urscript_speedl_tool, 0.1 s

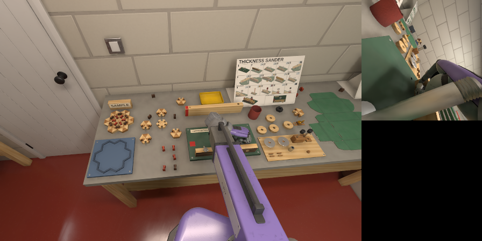R 345 783 442, 41 81 -42, 91 -41 8, 0, tips 15 35 121, 16 62 122, 7 34 81, -8 30 73, -17 31 64. Base. Camera 829, 0 80 60, 100 0 0

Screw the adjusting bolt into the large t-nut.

speedl(in_tool([0.000, 0.000, 0.000, 0.00, 0.00, 0.00]), a=5)
rq_move(255)
set_thumb([0.000, 0.000, 0.000])
set_index([0.000, 0.000, 0.000])
set_middle([0.000, 0.000, -0.022])
set_ring([0.001, -0.005, -0.017])
set_little([0.004, -0.002, -0.014])
set_base([0.000, 0.000, 0.00])
